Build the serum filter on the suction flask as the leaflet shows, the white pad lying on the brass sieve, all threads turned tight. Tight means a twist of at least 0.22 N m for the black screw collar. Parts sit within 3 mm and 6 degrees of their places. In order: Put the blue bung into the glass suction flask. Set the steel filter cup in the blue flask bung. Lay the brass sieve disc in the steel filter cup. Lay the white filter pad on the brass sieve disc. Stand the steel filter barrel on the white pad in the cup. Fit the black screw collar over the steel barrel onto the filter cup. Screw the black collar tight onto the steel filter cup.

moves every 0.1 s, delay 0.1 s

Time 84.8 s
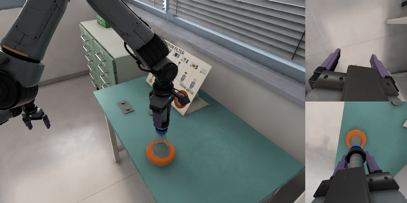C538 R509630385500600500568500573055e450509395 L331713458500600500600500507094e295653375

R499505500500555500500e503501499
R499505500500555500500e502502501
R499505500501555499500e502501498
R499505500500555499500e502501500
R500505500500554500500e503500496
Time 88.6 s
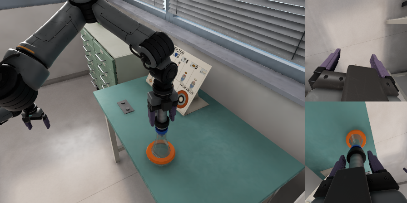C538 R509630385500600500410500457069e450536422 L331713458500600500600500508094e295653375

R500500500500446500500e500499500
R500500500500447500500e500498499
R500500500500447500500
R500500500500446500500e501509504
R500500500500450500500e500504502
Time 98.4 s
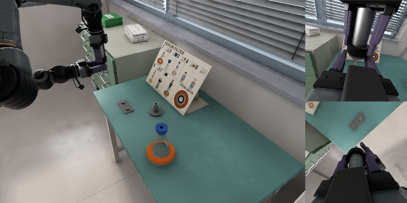C538 R435613480500600500495500400055e386525425 L438620482588500548548500412050e314627407

L500500501500500500490
L500500501500500500490
L500500501500500500490
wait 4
R500499500500522500500
R500499500500544500500
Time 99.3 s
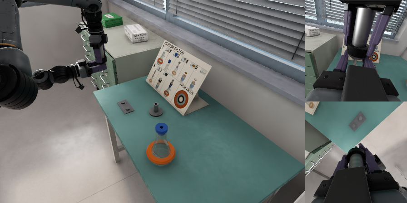C538 R435613480500600501481501402055e386524425 L438620482588500547547500412045e314627407

R501499500500551500500
R501499499500552501500e510487492
R501498500500553501500
R500498500500552500500
R500499500500552500500
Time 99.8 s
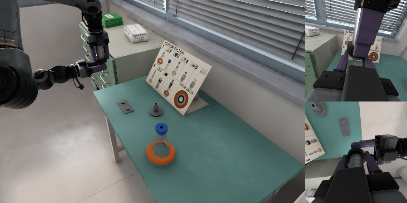C538 R435613480500600501407500463055e390519421 L438620482588500547547500412045e314627407

R500499500500552500500e511488492
R501499500500552500500e509491494
R501498500500552500500
R500498500500552500500e502498499
R500499500500553500500e498502502 L499500501
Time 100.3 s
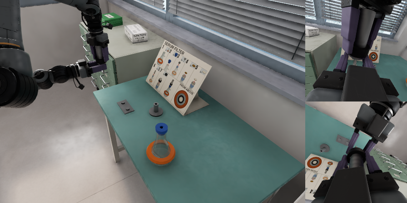C538 R435613480500600500419500558055e394515419 L438620482589500546546500411045e314627407

R500499500500554500500e500500500
R501499500500555500500e501499499
R501499500500555500500e500500500
R501498500500555500500e501499499 L500499502500498500490
R500499500500555500500e501498499 L500500502500497500490
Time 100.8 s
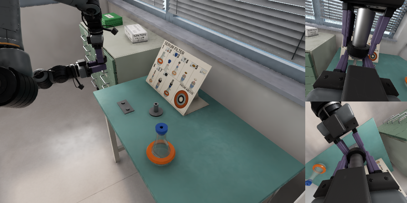C538 R435613480500600501504499600054e393515419 L438620481590500545545500410045e313627408

R500499500500555500500 L500500502500496500490
R501499499499547500500 L500500501499497500490
R501499499499540500500 L500499501499498500460
R500499500500538500500 L500499502500497500490
R500499500500534501500 L500500502500497500490
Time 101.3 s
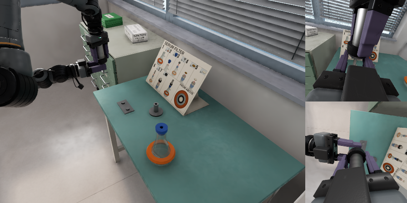C538 R435613480500600501578499563054e397512417 L438620482589500545545500411044e313627408

R500499499500520500500 L500500501500497500490
R500499500500509500500 L500499502500497500490
L500500502500497500490
R500499500
hold
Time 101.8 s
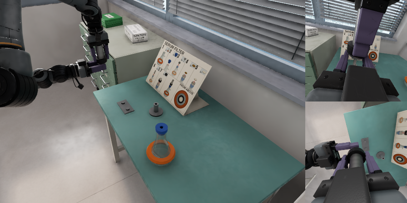C538 R435613480500600501587500549054e398511416 L438620482589500545545500411044e313627408

hold
hold
hold
hold
L500499501500498499530
hold
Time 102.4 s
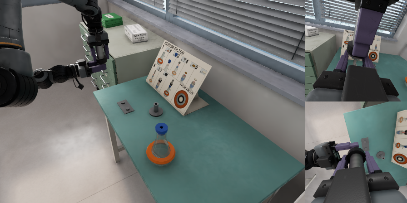C538 R435613480500600501588500548054e398511416 L438620482589500546546500411051e313627407

L501500500
R500498501500499500500
L495500498
R500499500500499500500 L484500492
L474501487
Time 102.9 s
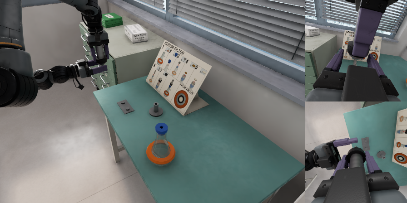C538 R435613480500600500588500548054e399511416 L436620481588500547547500412074e310630406

L468500483
R503499496 L468499483500500500500
R509498490 L471500485
R515497482 L474500487
R520497474 L478499488
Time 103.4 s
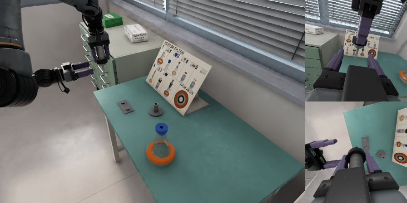C538 R438613477500600500588500548054e399510415 L419620472588500547547500412074e294640400

R524496468 L482499491
R528496463 L487500494
R531496460 L492500496
R532496458 L497499498
R532496458
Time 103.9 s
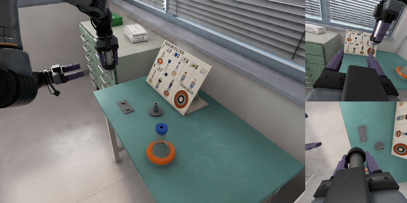C538 R451612459499600501587500548054e400506411 L412620468588500547547500412074e288642397

R532497459
R532498458
R531499458
R531499458
R532499458
